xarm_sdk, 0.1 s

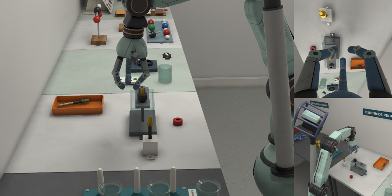R 342 358 192, 9 6 -99, 97 21 10, 30, tips 0 -23 147, 20 11 147, -20 12 147. Base. Camera -434 1325 706, 54 -73 -41, -81 -59 -1
arm.set_servo_cartesian([342.2, 358.0, 192.4, 174.3, -2.6, 102.3])
arm.set_gripper_position(182)
arm.move_thumb(0.0, -23.2, 146.7)
arm.move_index(19.8, 11.4, 146.8)
arm.move_middle(-20.5, 11.6, 146.5)
base.move(0.0, 0.0, 0.0)

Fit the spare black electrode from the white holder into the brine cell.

arm.set_servo_cartesian([284.4, 377.1, 190.3, 177.3, -0.7, 120.2])
arm.move_index(19.9, 11.4, 146.8)
arm.move_middle(-20.5, 11.7, 146.5)
base.move(-0.2, 0.1, 0.0)
